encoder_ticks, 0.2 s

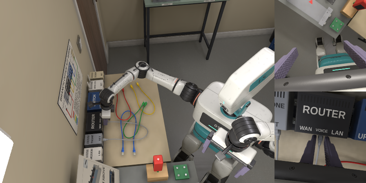R joints 121 77 -108 87 88 -95 51, 458 -538 951, 14 -12 -98, -67 -74 0, 22. L joints 163 7 -130 62 -19 111 -139, 361 90 1260, 0 0 -100, 0 -100 0, 128. Torso joints 276. Base. Camera 764 76 2075, -42 -44 -79, -69 73 -4
3423,2919,814,3039,3051,963,2628,22,3906,2131,568,2757,1836,3312,468,128,276,0,0,2048

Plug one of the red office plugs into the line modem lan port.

3424,2918,816,3037,3051,960,2628,22,3906,2131,568,2757,1836,3312,468,128,276,0,0,2048
